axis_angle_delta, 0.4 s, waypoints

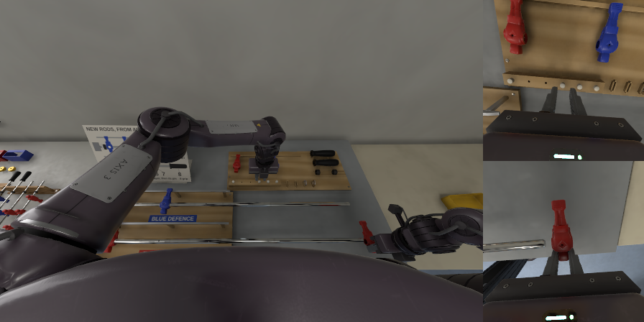R 191 -457 79, -4 0 -100, 1 -100 0, 19. L 469 -88 69, 0 1 -100, 1 -100 -1, 24. Base. Head 0 56. Camera 126 -6 713, 56 0 -83, 0 -100 0

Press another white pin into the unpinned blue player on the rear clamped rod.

right position: 0.0 0.1 0.1; rotation: -0.85 -0.44 -0.29 0.1; gripper: 1.1
left position: 0.1 0.1 -0.4; rotation: -0.36 -0.73 0.58 0.2
base: 0.0 0.0 0.0
head: 0.1 -0.1
